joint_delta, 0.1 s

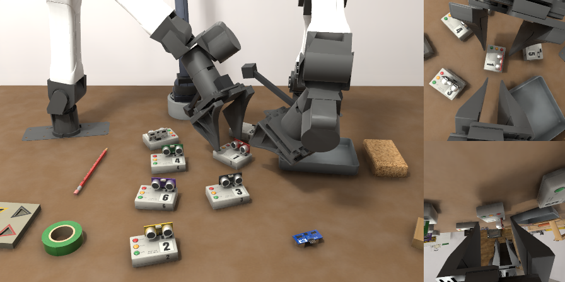R joints 72 8 124 9 116 29, 238 58 38, 60 39 -70, -55 83 0, 62. L joints 19 29 89 80 66 49, 306 107 77, -41 -29 -86, -56 83 -1, 25. Camera 1000 -105 480, -86 15 -49, 17 99 0

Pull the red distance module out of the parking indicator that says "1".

R500504520471492493500
